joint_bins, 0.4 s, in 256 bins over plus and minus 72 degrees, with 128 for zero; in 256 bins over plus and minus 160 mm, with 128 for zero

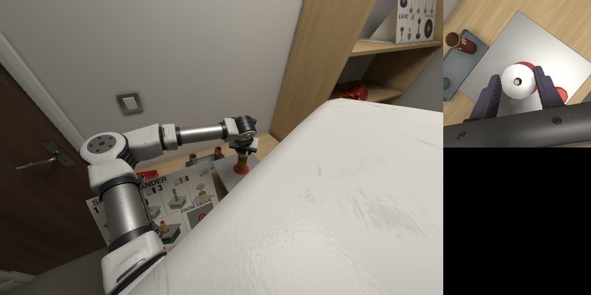R joints 6 102 89 114 104 70 -61, 489 -499 247, 22 -43 -87, -89 -45 0, 44. Torso joints 685. Base. Camera 227 -62 705, 51 -56 -66, -74 -67 0

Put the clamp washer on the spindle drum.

128 128 128 128 128 128 128 139 128 128 128 128
